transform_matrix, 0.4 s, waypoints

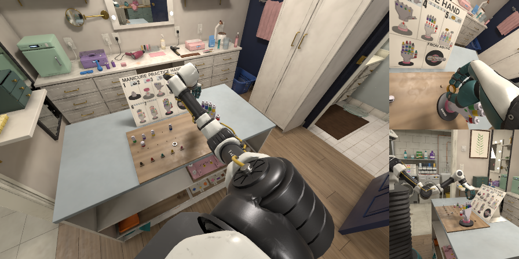R 520 -549 206, 0 0 -100, 55 -84 0, 17, tips 15 30 124, 21 62 125, 4 62 125, -12 57 122, -28 59 109. Base. Head -48 46. Camera 56 -65 677, 45 -51 -73, -74 -67 1
matrix: 0.837 0.547 0.004 0.520 0.547 -0.837 0.003 -0.549 0.005 0.000 -1.000 0.206; gripper: 0.017; thumb: 0.015 0.030 0.124; index: 0.021 0.062 0.125; middle: 0.004 0.062 0.125; ring: -0.012 0.057 0.122; little: -0.028 0.059 0.109
base: 0.000 0.000 0.000
head: -0.836 0.799

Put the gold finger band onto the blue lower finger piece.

matrix: 0.975 0.221 -0.002 0.456 0.221 -0.975 -0.002 -0.606 -0.002 0.001 -1.000 0.231; gripper: 0.002; thumb: 0.016 0.039 0.122; index: 0.021 0.056 0.123; middle: 0.004 0.059 0.124; little: -0.027 0.059 0.109
head: -0.833 0.799
